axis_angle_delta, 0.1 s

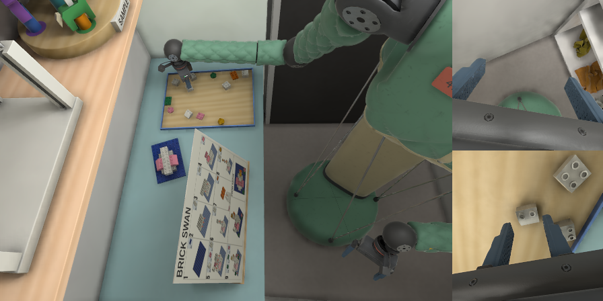R 147 -889 58, 0 0 -100, -41 -91 0, 41. L 361 143 -11, 50 0 -86, 0 -100 0, 110. Base. Camera 595 -147 1049, -26 -33 -91, -62 77 -11

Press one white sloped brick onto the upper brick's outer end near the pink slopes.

right position: 0.1 0.0 0.0
left position: 0.0 0.0 0.0
base: 0.0 0.0 0.0
